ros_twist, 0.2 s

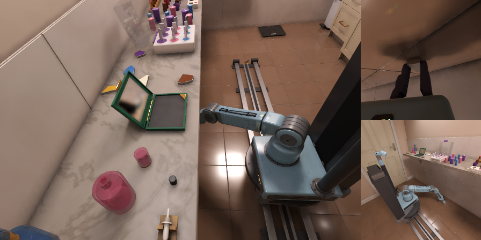R 642 -330 18, 44 -23 -87, 49 87 2, 22. Base. Camera 432 563 1261, 14 -66 -74, -99 -8 -12

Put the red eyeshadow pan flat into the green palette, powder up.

twist: {linear: {x: -0.017, y: 0.004, z: 0.076}, angular: {x: 0.00, y: 0.00, z: 0.00}}
gripper: {position: 0.017}
cmd_vel: {linear: {x: 0.000, y: 0.000}, angular: {z: 0.00}}
